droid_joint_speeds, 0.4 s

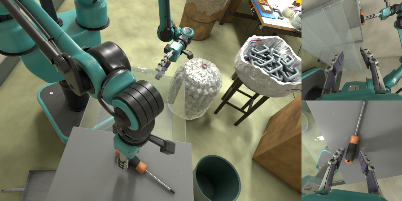R joints -6 54 99 0 90 -11, 736 -98 261, 0 0 -100, 30 -95 0, 47. L joints 38 57 164 77 109 -5, 492 242 187, 31 -93 -21, 6 -20 98, 56. Torso joints 81. Camera 858 -216 770, -37 45 -81, 63 76 14

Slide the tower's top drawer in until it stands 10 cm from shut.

[0.00, -0.52, -0.04, 0.00, 0.00, 0.00, 0.00, -0.35, 0.03, -0.10, 0.02, -0.35, 0.08, 0.52, 0.000]
